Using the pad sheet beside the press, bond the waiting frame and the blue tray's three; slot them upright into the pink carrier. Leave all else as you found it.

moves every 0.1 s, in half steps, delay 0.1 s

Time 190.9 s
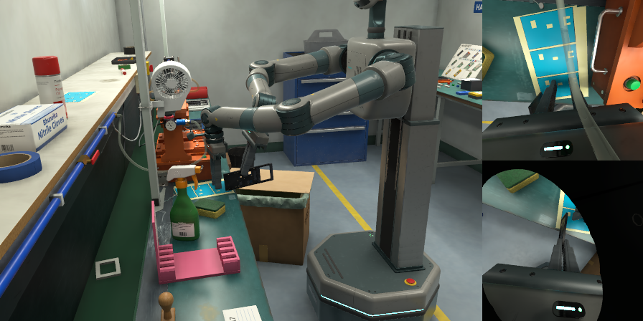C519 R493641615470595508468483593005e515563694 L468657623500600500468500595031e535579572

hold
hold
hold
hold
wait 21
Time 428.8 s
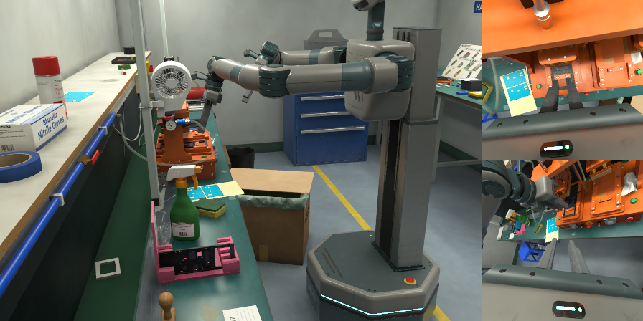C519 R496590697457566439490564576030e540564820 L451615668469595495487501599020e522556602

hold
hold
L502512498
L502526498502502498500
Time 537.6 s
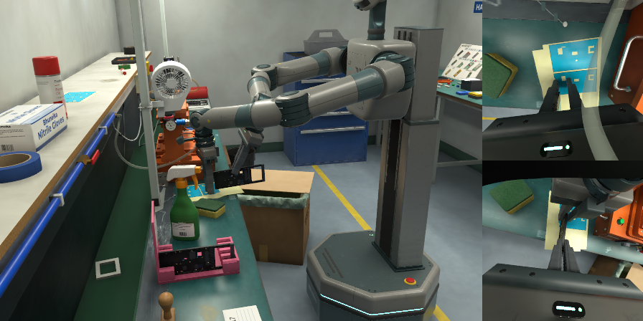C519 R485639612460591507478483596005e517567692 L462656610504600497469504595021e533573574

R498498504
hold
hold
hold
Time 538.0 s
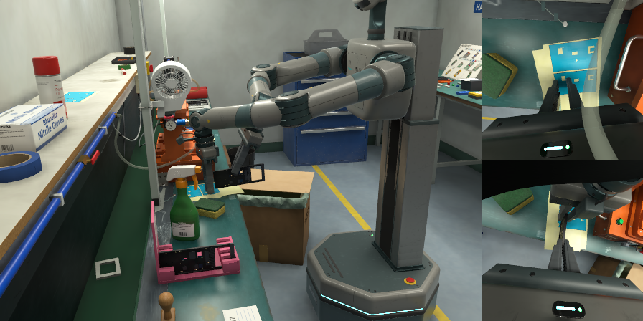C519 R485638613459591506478483596005e517567693 L462656610504600497469504595021e533573574

hold
hold
hold
hold
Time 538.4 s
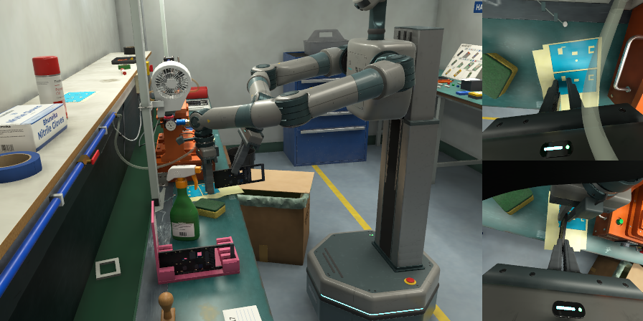C519 R485638613459591506478483596005e517567693 L462656610504600497469504595021e533573574

L502522506492500499503
L502522506492500499503
hold
hold
hold
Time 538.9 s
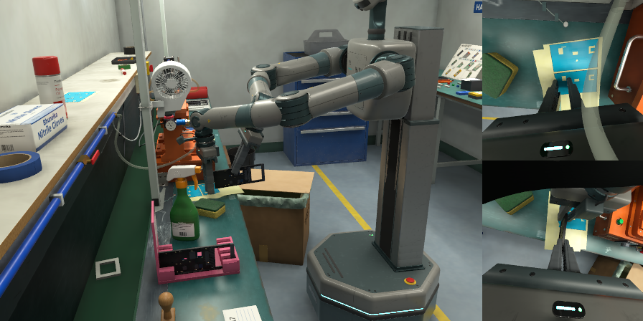C519 R485638613459591506478483596005e517567693 L462656610504600496468505595023e533573574

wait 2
R502500500 L502512504
R504500498498500498500 L502502500
R505500492 L502494500
R507502485 L500490500494500498512
R507506485496500500500 L500488502
R507512487494500500500 L500490506496502498500
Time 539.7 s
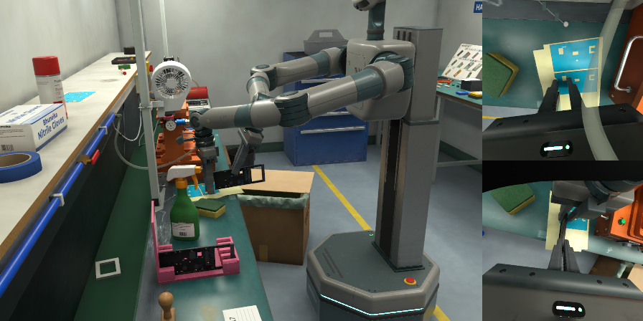C519 R485639611460592506477484596005e517568692 L462656609505600496469506595034e534573573

R504512496 L498490504
R500508500 L494490502496504498500
R496506500 L494492502
R492506501 L496494504
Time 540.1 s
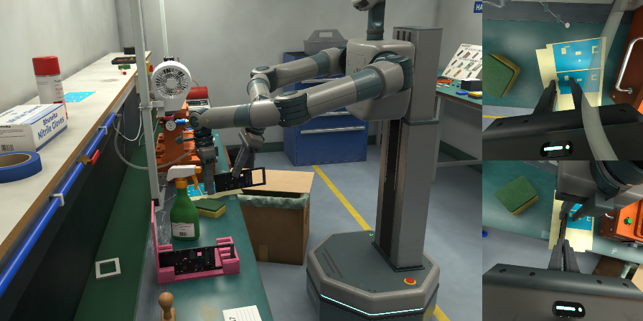C519 R485641610460592504477486596005e518569692 L462656609505600495469506595036e533572574

L498498506
L500502506
R500502502 L500506506
L500508506
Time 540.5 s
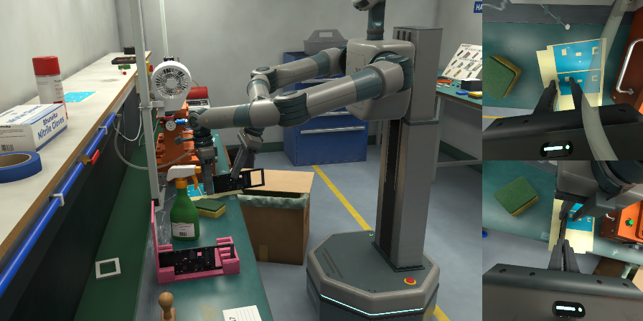C519 R484642609460592504477486596005e518570692 L461656608505600495470506595035e533573574

hold
hold
hold
R500498502
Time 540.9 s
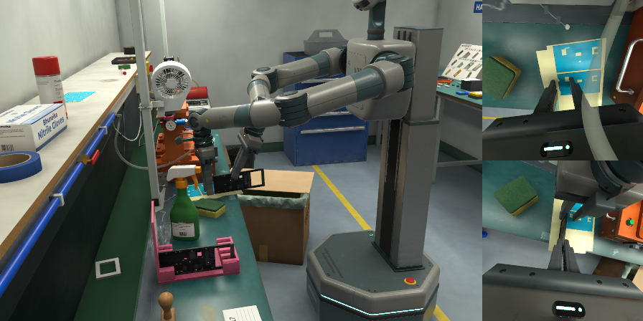C519 R484642609460592503477486596005e518570691 L461656608505600495470506595035e533573574

hold
hold
hold
R500502504
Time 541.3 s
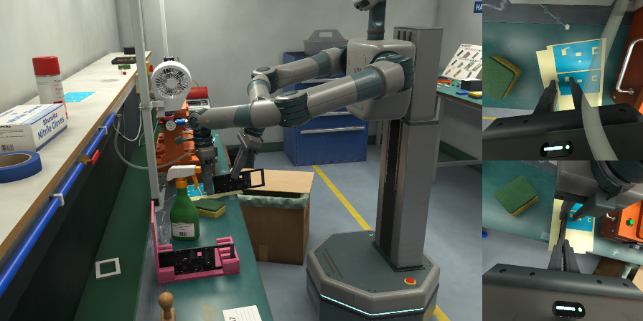C519 R484642609460592503477486596005e518570691 L461656608505600496470506595035e533573574

R498506506498502500500
R499508508
R499506510
R499502510
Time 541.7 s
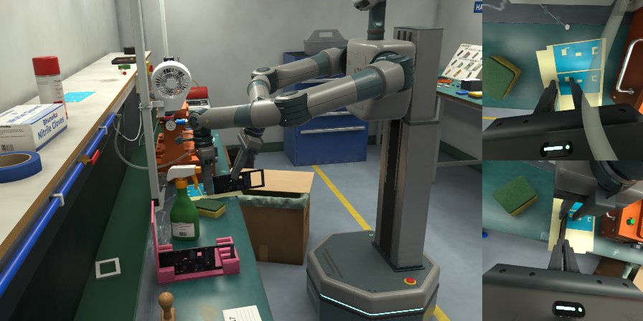C519 R484643610460592503478487597005e518571692 L461656608505600496470506595035e533573574

R499500510502500498500
R499496508504500498500
R499492508506500500500
R499490508508502499500e507486485
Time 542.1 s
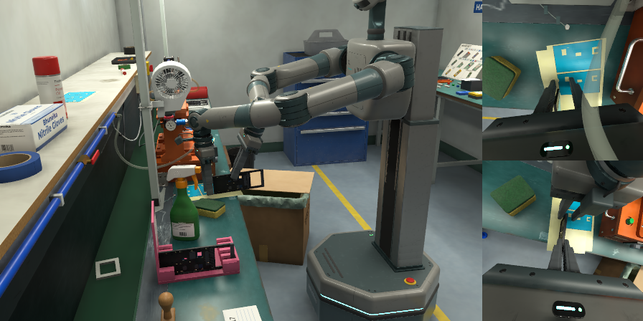C519 R484643611460592503478487597005e517571693 L461656608505600496470506595035e533573574

R499488508508502501500
R499488508
R497486508506502502500 L500508506496500498493
R497486510 L501508508
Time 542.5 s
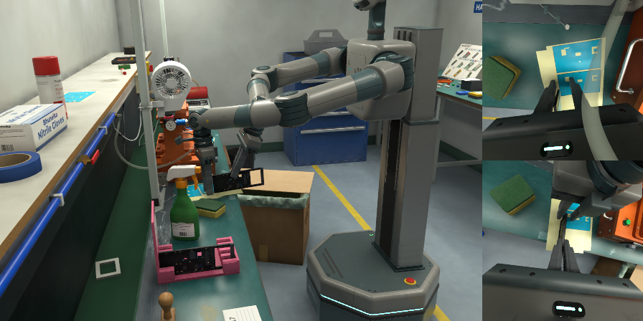C519 R484642611460592506477484596005e518569692 L461656608505600496470506595035e533573574

R497488512 L501508508494500498492
R497490512 L501510510
R499492508498500500500 L501510510494500498495
R499492508 L499512512
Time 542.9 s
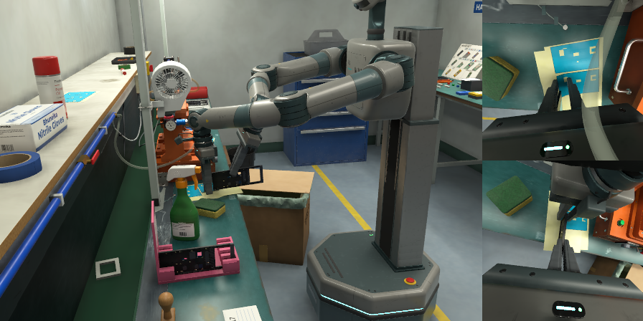C519 R483640612460591508478482596005e518567692 L461656609504600496470505595023e533573575

R499494508 L501514510496500498495
L499514512
L501514512
R500498502 L501508512498500498500
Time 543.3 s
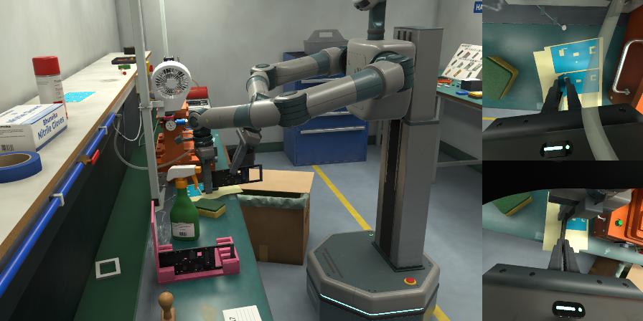C519 R483639613459591507478483596005e517567693 L461656610504600496470505595016e533573575

L501500510502500500492
L501498510506500502492
L502500506506500502500
L502498506504502502500
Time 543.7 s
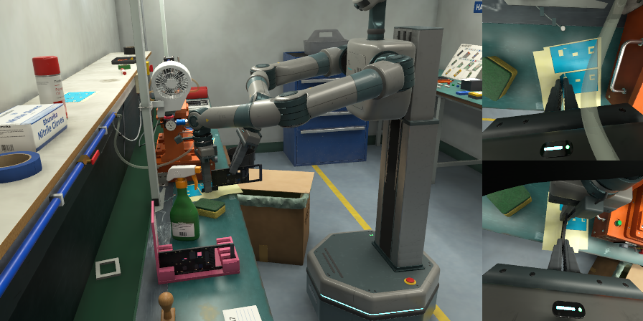C519 R483638613459591507478483596005e517567693 L461656611504600498469503595007e533573575

L502498506502502500500
L502496504
hold
L502494504498500498495
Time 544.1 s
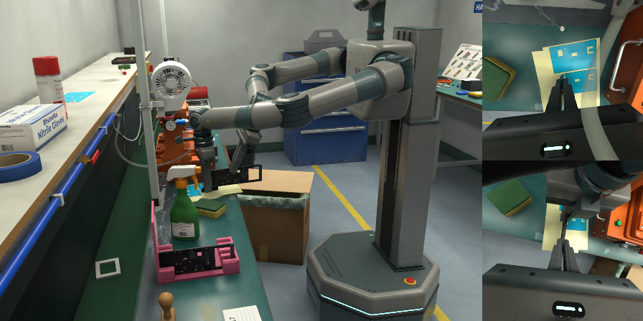C519 R483638613459591507478483596005e517567693 L460656611502600501470500595006e534574573

hold
hold
hold
hold
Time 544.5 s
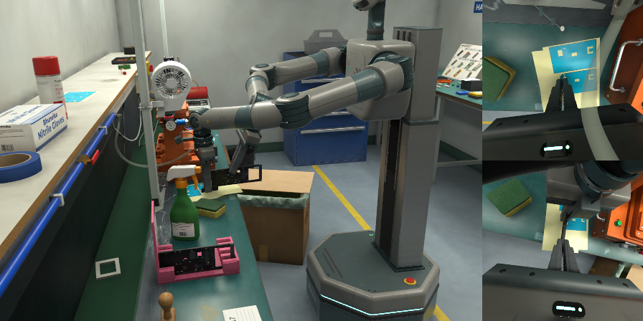C519 R483638613459591507478483596005e517567693 L460655611503600502469499595000e534574573

hold
hold
hold
hold
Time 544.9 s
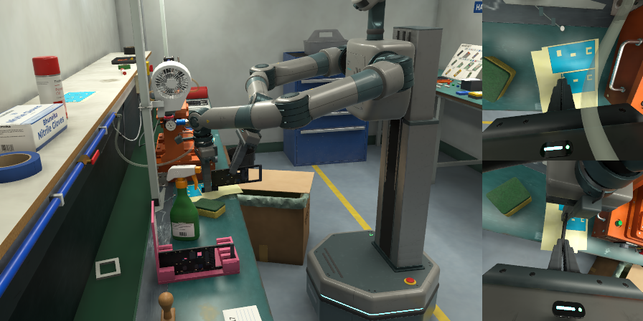C519 R483639613460591507478483596005e517567693 L461655611503600501469499595000e534574573

R504496502
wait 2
R504496504
hold
R502498504
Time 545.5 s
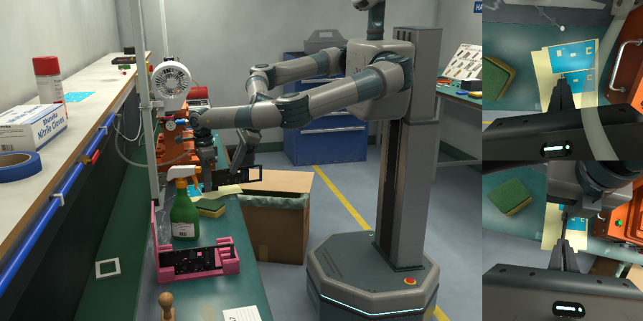C519 R483639613460591507478483596005e517567693 L461655611503600501469500595000e534574573

hold
hold
hold
hold
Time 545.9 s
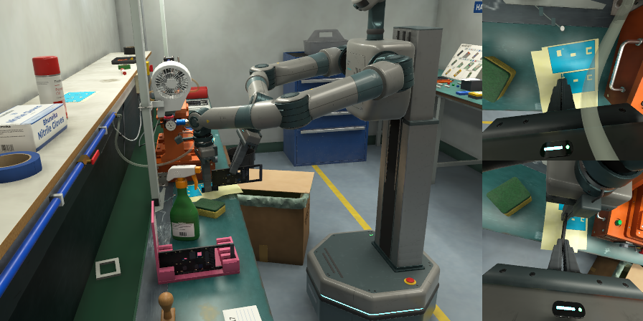C519 R483639613460591507478483596005e517567694 L461655611503600501469500595000e534574573

R506498502498496500500
R510500497496494498500
R515502489494494498500
R517504479
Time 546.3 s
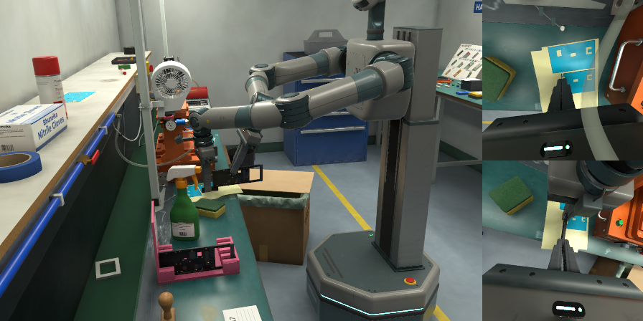C519 R484639613460591505476484596005e516567694 L461656611503600501469500595000e534574573

R516506473494498498500
R514504473494500498500
hold
R505500492
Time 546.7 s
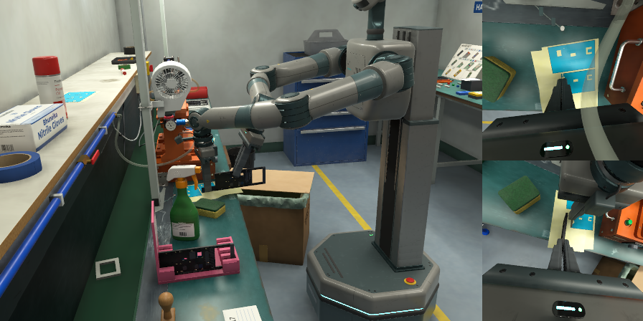C519 R486640609461592502475487596005e517568693 L461656611503600501469499595000e534574573

hold
hold
hold
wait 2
R506496506498498498500 L508494501e496492504
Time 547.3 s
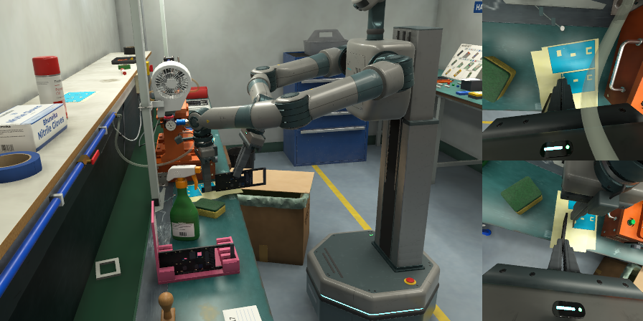C519 R487640608461592501475488596005e518569692 L461656611503600501469500595000e534574573

R513496507496496496500 L516492499498502500500
R520494507494498494500 L526490496
R528494504493500492500 L532490496498504500500
R534494502493502492500 L538492495
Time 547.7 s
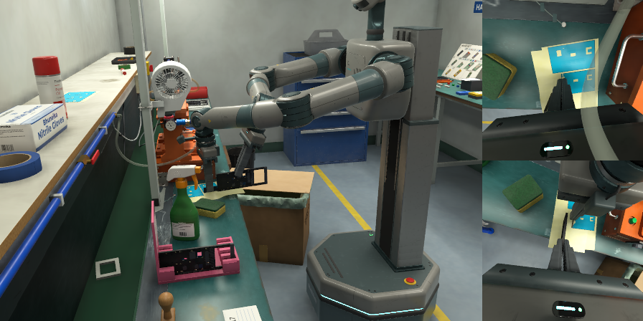C519 R488640608463593499474491596005e517569694 L463655610503600501470500595000e535573570

R538496501494502494500e496502506 L542494493498504498500
R538496501496502494500 L544494493
R538494501496502494500 L542494493
R534496502496504494500 L538494495
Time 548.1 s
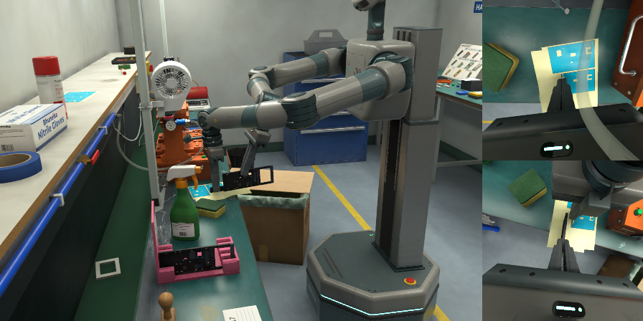C519 R494639608466594496475495597005e516569696 L469655609503600501471500596000e538572565

R528498502494502496500 L532496494500502498500
R518502503 L524498496
R508508503498500498500
R502510504
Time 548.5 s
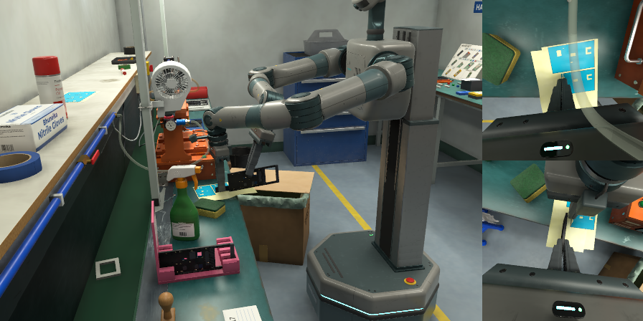C519 R498640608468594494476498597005e515570697 L474654608503600500473501596000e541572561

R500512502
R502512502
R502510502
R502506502 L502498502500500500500
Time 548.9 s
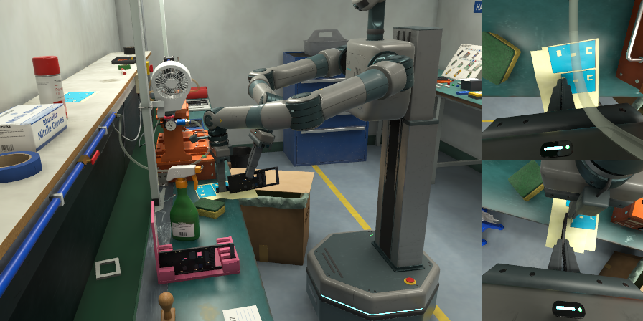C519 R498642608468595494476498597005e515572697 L474655608503600500473501596000e541572561

hold
hold
hold
hold
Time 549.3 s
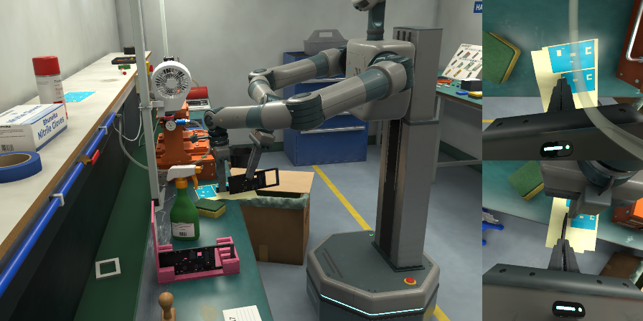C519 R498642608468595494476498597005e516572697 L474655608503600500473501596000e541572560

hold
L500496502
hold
hold
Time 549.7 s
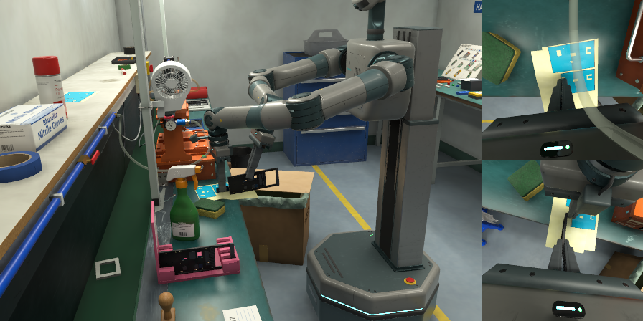C519 R498642608468595494476498597005e516572697 L474655608503600500473501596000e541572560

hold
hold
R502502502500502500500
L502496504
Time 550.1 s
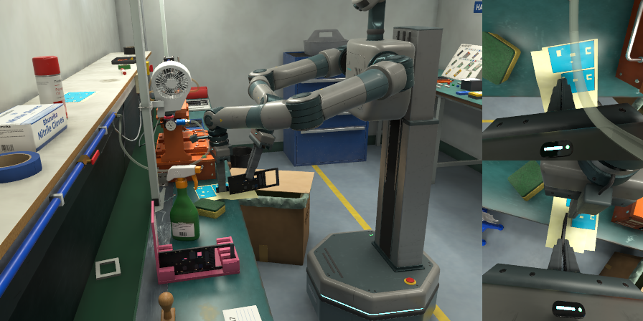C519 R498642608468594494476498597005e516572697 L474654608503600500473501596000e541572561

L501488510
L497482516
R500502502500500498500 L496474524
L494472528
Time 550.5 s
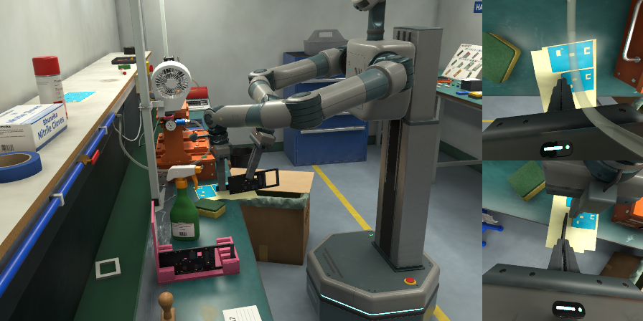C519 R498643608467594494477498597005e516572697 L474653609503600500473501596000e541571561

L494468528
L494464528
L494460526
L494458526
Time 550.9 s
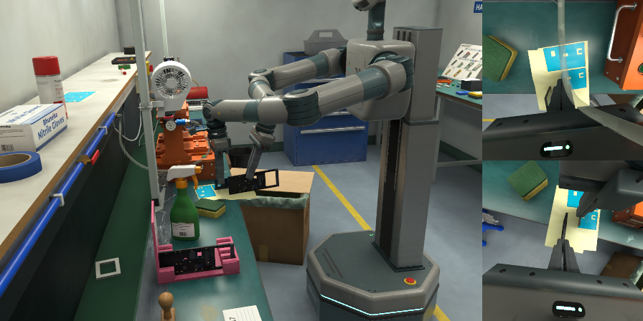C519 R498643608468594494476498597005e516572697 L472648613503600500473501596000e539570563

L494458526e483476521
L496456526
L496454524
L497452522
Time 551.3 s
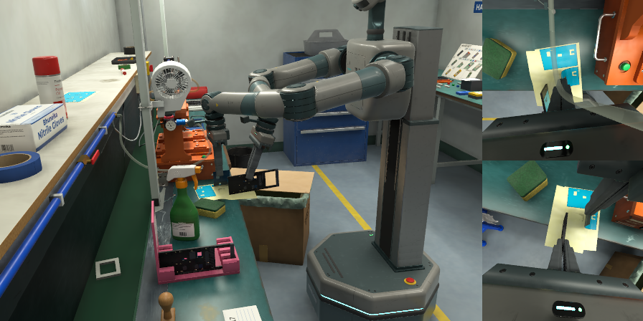C519 R498643608468594494477498597005e516572697 L471642617503600500473501596000e537566566

L497452518
R502500502 L497450516
L499450512
L499450508
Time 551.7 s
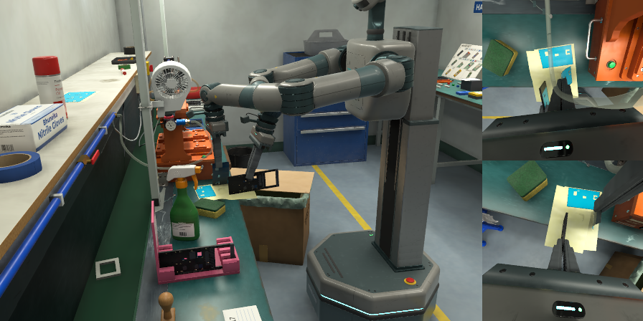C519 R498643608468594494477498597005e516572697 L471635620503600500473501596000e536562567

L500464506
hold
L502490502
hold
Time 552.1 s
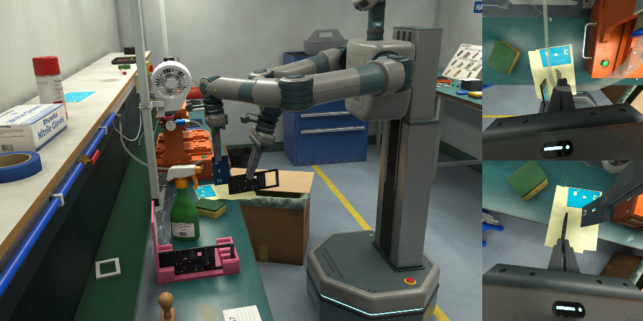C519 R498643608468594494477498597005e516572697 L471630620503600500473501596000e535559568

hold
hold
R512486503
R522474506
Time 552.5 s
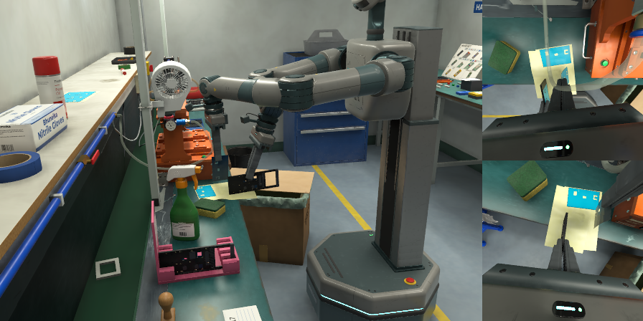C519 R498643608468594494477498597005e516572697 L471629620503600500473501596000e535559568

R531452514500502500500
R538436526498506502500
R539416543498510504500e484456525
R538404562498514506500e479448540
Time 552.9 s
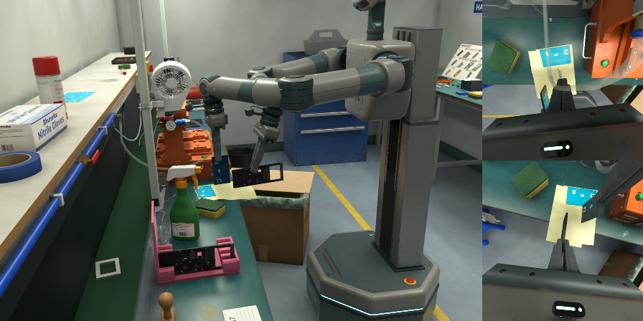C519 R503636610467594494478498598005e515570698 L471629620503600500473501596000e535559568

R530404582498514506500e474446556
R519416603498514506500e469452578
R500436618
R487456629500506502500
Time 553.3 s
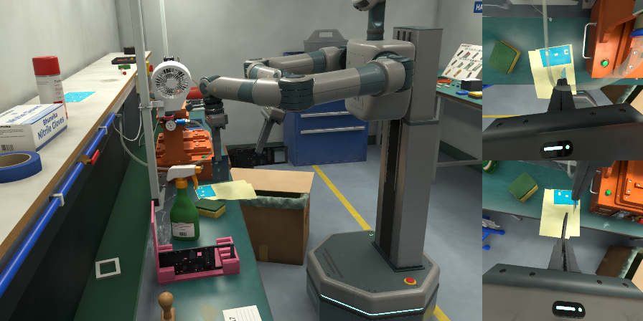C519 R507622623463593495485500599005e511562707 L471629620503600500473501596000e535559568

R475472636
R469480638 L504496502500502500500
R465484639 L518488495500514500500
R465486637e491494637 L537478483500530500500
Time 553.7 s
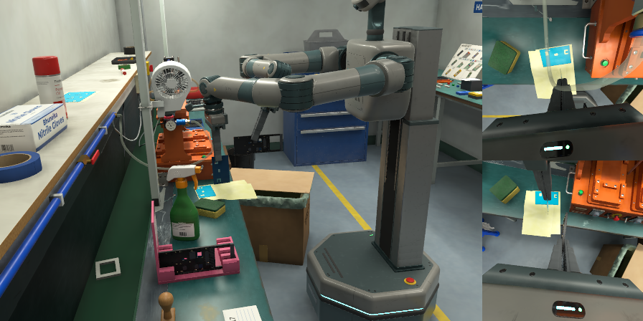C519 R503617644463593495487500599005e506559726 L471629620503600500473500596000e536559567

R467488637 L564464470500552502500
R467488635 L587452456500570502500
R469490632 L605442449500586500500
R470490624e517492631 L613436444500594500500
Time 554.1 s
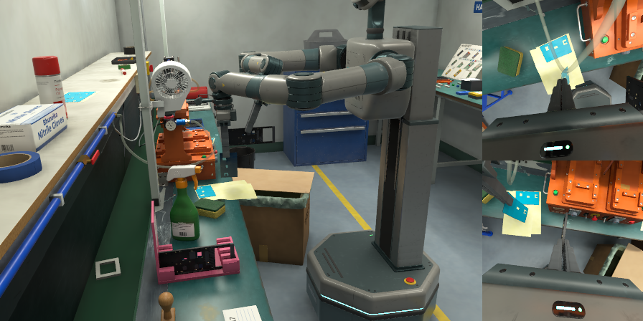C519 R497615665463593495487499599005e505558748 L480624615502600500501500600000e541557560

R475490604 L616434444500598500500e577470417
R481492577 L620436442500600500500e583470418
R489492547 L620436442500602500500e587468422
L622440442500606498500e591474426
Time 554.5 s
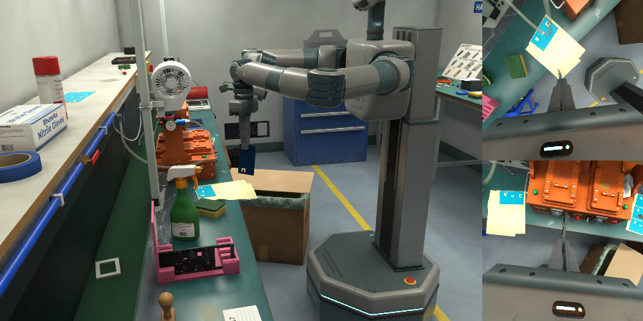C519 R493614681463593496487499599005e508557767 L498614606500600499552501585000e553552545

L618446442500612498500
L616454444500618498500
L613462446500620498500
L609468447500622496500
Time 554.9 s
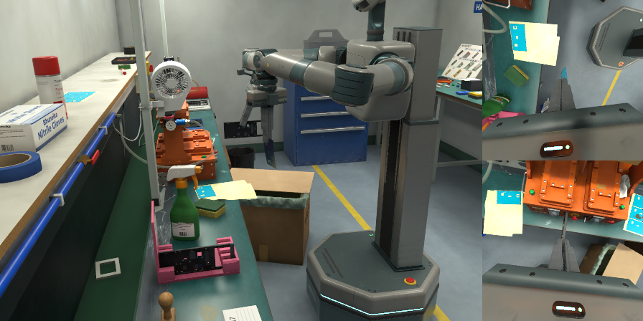C519 R493614683463593496487499599005e509556770 L517606597499600499592501539000e568549533

L607472449500622496500e593496452
L601474451500624496500
L582478462500622498500
L558484474500622498500
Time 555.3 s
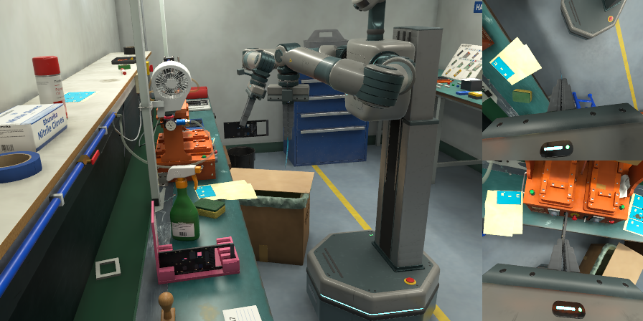C519 R493614683463593496487499599005e509556770 L533602588500600499596500473000e584549525

L533490486498622498500
L516496495498622498500
L506498500500616498500
L504498502500604498500e498504500
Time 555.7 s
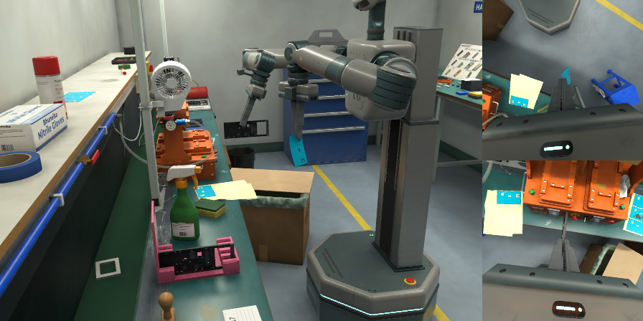C519 R493614683463593496487499599005e509556770 L538600585500600499559499419000e591550522

L502496502500582498500
L502496502500562498500
L502498502500538500500
hold
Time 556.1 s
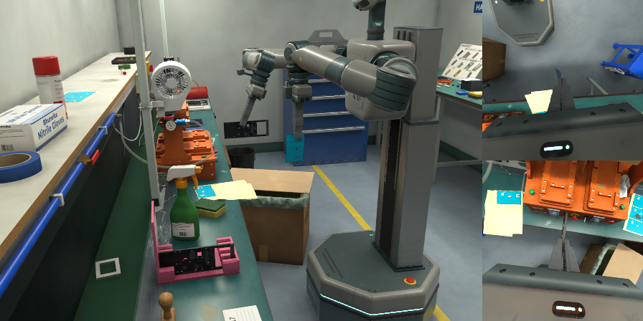C519 R493614683463593496487499599005e509556770 L539600585501600499517499402000e590550522

L502498502
hold
hold
hold
